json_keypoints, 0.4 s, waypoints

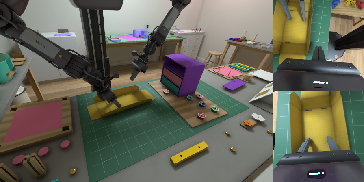R 364 -35 17, 1 50 -86, 100 -2 0, 60. L 250 121 70, -1 -54 -84, -100 2 0, 0. Base. Camera 872 -225 455, -70 44 -56, 50 87 5
{"right": {"points": [362.8, -95.3, 120.7, 323.7, -34.2, 16.9, 404.1, -35.5, 17.0]}, "left": {"points": [251.2, 185.3, 171.7, 240.4, 121.1, 70.4, 260.4, 120.8, 70.4]}, "base": [0.0, 0.0, 0.000]}

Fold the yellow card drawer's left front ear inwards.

{"right": {"points": [361.3, -94.7, 114.5, 322.3, -34.4, 10.4, 402.7, -35.7, 10.5]}, "left": {"points": [267.6, 195.2, 129.0, 255.9, 134.0, 25.7, 280.9, 134.0, 25.8]}}
